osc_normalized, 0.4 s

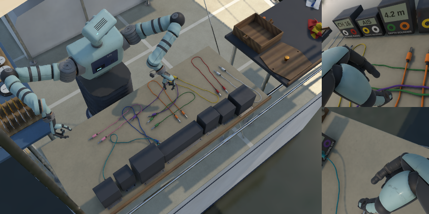R 436 -419 220, 56 66 -50, 17 -68 -71, 18, tips 13 18 105, 13 61 105, 5 37 62. L 480 225 118, 25 -24 -94, -69 -72 0, 16, tips 13 -19 104, 13 -59 105, 6 -37 62. Base. Camera 1358 -446 1628, -45 31 -84, 61 80 -3

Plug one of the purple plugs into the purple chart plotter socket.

[0.000, 0.000, 0.000, 0.000, 0.000, 0.000, 0.54, 0.000, 0.000, 0.000, 0.000, 0.000, 0.000, 0.000, 0.000, 0.000, 0.107, -0.189, -0.062, -0.135, -0.098, -0.434, 0.56, 0.000, 0.025, 0.005, 0.000, -0.025, 0.005, 0.002, 0.000, 0.009, 0.000, 0.000, 0.000]
